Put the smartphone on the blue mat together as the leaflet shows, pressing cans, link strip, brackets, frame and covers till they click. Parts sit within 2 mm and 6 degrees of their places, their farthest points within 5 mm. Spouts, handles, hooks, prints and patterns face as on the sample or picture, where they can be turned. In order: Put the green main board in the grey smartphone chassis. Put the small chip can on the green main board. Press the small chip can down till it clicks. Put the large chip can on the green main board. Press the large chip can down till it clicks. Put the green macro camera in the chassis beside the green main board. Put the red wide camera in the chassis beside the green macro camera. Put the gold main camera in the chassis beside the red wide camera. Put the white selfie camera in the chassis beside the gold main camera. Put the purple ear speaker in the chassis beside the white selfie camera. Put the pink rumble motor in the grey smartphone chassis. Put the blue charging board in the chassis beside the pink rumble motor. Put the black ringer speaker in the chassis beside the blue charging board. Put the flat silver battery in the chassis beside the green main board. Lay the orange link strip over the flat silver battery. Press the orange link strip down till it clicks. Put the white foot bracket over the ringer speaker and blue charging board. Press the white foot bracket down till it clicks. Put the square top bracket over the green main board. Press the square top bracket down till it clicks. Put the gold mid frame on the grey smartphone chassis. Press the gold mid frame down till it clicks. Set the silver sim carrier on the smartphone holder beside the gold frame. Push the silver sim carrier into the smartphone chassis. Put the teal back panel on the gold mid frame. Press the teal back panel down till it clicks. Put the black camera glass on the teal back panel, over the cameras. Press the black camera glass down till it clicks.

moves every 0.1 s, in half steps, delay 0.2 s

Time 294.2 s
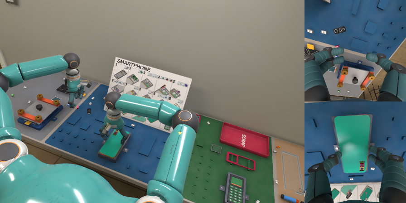C540 R477702421500600500406500533065t500458646i512541647m488541646e542634386 L424688464500600497493497400047t500533630i512468631m488468631e366634419

hold
hold
R515500497
R531500490
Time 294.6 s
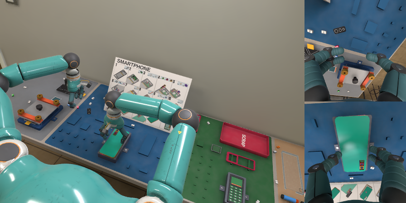C540 R477702421500600500406500533065t500458646i512541647m488541646e541632386 L424688464500600497493497400047t500533630i512468631m488468631e365634419

R546502485
R550506485
R535514490
R514520496
